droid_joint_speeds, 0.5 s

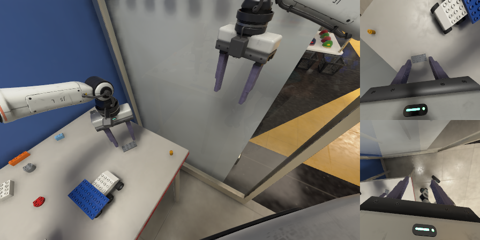R joints 105 51 -83 99 -77 106 -69, 450 -260 308, 0 0 -100, -87 -50 0, 76. L joints 91 19 -111 71 -81 71 64, 543 119 67, -2 0 -100, -24 97 0, 61. Torso joints 397. Base. Head -15 47. Camera 147 -21 566, 66 -18 -73, -26 -97 0

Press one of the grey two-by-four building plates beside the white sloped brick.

[0.00, 0.00, 0.00, 0.00, 0.00, 0.00, 0.00, 0.41, -0.04, -0.04, 0.00, -0.09, 0.00, -0.03, 0.05, 0.52, 0.000, 0.000, 0.000, 0.000, 0.00, 0.00]
